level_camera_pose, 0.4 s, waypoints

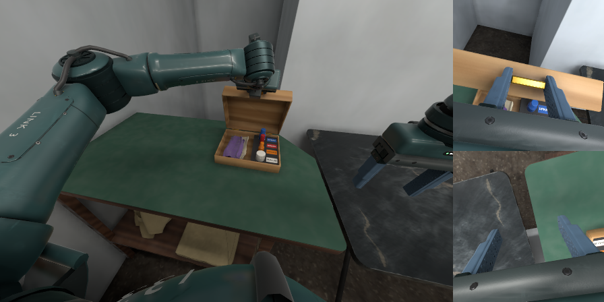R 304 231 184, 2 100 8, -98 0 21, 79. L 102 159 525, 19 50 84, 98 1 -22, 44. Base. Head 13 39. Camera 406, 0 63 78, 100 0 0
R576558296502600508402500521079 L526540381519550584598501478044 B500500500 E500500

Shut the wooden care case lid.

L523544370518554582597501478041 E501500
